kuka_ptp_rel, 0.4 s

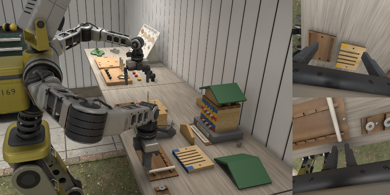R joints 106 75 -124 119 -95 72 -135, 354 -330 54, 0 1 -100, -3 -100 -1, 18. L joints 102 46 -109 84 -80 81 -53, 509 270 131, 0 0 -100, 100 2 0, 110. Torso joints 436. Base. Camera 85 -1072 666, 31 86 -41, 94 -33 1

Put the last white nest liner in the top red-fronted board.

R: PTP_REL {A1 -6.88, A2 -2.63, A3 2.33, A4 -3.48, A5 -2.29, A6 -3.43, A7 0.52}
R: GRIP(15.4)
L: PTP_REL {A1 -0.15, A2 0.02, A3 -0.07, A4 0.09, A5 -0.12, A6 -0.21, A7 0.08}
SET_torso({t1 1.9})
